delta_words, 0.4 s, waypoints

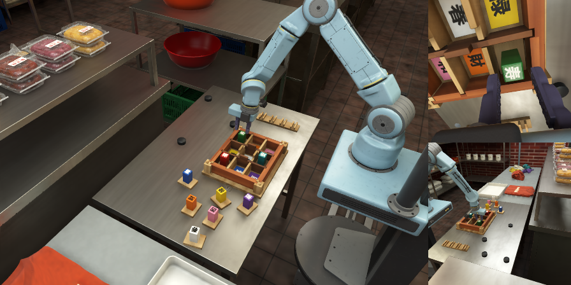R 146 841 1035, -5 99 -9, -87 0 49, 34. Camera 938, 2 66 75, 100 -3 0

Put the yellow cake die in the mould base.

R left 19 up 23 near 76 tipaway 1 cw 5 tipright 1
